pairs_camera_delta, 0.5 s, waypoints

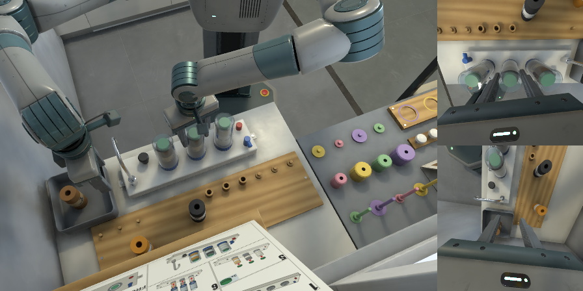R -271 70 762, -1 43 90, 37 84 -39, 55. L -68 -24 932, -1 43 90, -87 44 -22, 57. Base. Camera 964, 1 -43 -90

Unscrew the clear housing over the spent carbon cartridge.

R: position x=+0 y=+0 z=+0 rotation rx=+0.0 ry=+0.0 rz=+0.0 | L: position x=+0 y=+0 z=+0 rotation rx=+0.6 ry=-19.2 rz=-40.6 grip=-11 | base forward=+0 left=+0 turn_left=+0.0
